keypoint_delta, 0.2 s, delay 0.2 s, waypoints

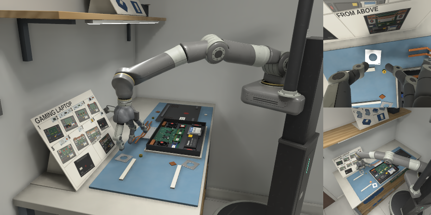R -145 511 1031, 1 100 0, 42 0 91, 45, tips 0 -35 176, 30 122 159, 0 33 178, -30 124 157. Base. Camera 593, 1 32 95, 100 -2 0

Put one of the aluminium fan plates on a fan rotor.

R493520489497499495500500503t500500500i500502498m500500500r500500500 B500500500
